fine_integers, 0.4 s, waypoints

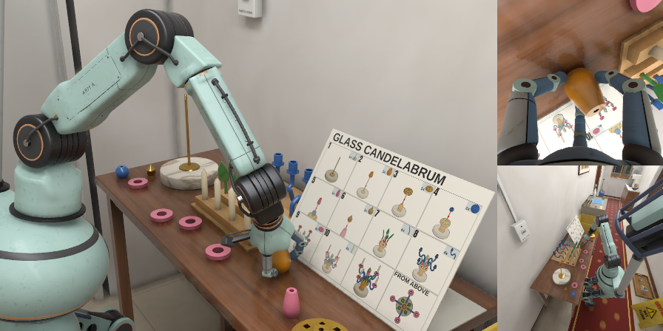R 224 -450 30, 43 22 -88, 79 39 48, 50, tips 0 -32 146, 29 17 146, -29 17 146. Base. Camera -538 -1146 669, 65 66 -38, 71 -70 -1
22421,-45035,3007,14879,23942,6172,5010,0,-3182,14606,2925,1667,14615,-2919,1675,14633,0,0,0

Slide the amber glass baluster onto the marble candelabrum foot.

22711,-43744,7067,14876,23943,6173,3510,0,-2644,14460,2091,1187,14373,-2073,1191,14381,44,39,6
